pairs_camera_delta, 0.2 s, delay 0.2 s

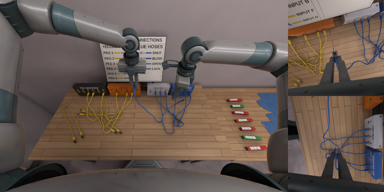R 167 4 547, 0 62 79, 26 -76 60, 12. L -56 -56 591, 0 61 79, 99 8 -6, 12. Base. Head 0 52. Camera 701, 0 -61 -79

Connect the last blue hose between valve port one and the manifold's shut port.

R: position x=+87 y=-43 z=+24 rotation rx=+0.1 ry=+29.5 rz=+37.4 grip=-12 | L: position x=+67 y=-4 z=-6 rotation rx=+0.1 ry=-2.3 rz=-3.2 grip=-12 | base forward=+0 left=+0 turn_left=+0.0
